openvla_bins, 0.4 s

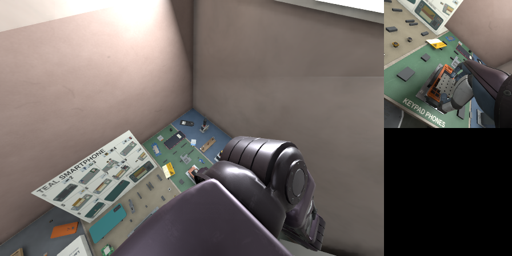R 51 289 732, -6 58 82, -69 -61 38, 27, tips 13 13 91, 13 67 91, 5 37 54, -9 35 48, -18 34 44. Base. Camera 819, 0 -55 -83

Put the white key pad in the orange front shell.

128 133 135 126 128 127 37 128 128 128 128 128 128 128 128 128 128 128 128 128 128 128 128 128 128
